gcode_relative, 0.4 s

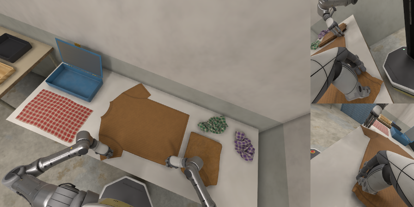R 426 -187 836, -9 3 -100, 0 100 3, 0, tips 20 54 129, 26 60 135, 6 59 134, -11 56 132. L 314 278 846, -8 -3 -100, -10 99 -2, 40, tips 14 -22 134, 25 -79 136, 7 -79 135, -11 -80 131. Base. Camera 229 21 1982, 48 6 -87, 35 -93 14

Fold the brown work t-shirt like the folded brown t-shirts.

T2 G91 G1 X2.2 Y-1.2 Z-9.4 A-0.3 B-0.7 C1.2 S53.3
T2 M100 (thumb) -0.1 2.7 0.0
T2 M100 (index) 0.0 -2.3 0.0
T2 M100 (middle) 0.0 -2.9 0.0
T2 M100 (ring) 0.0 -2.9 0.0
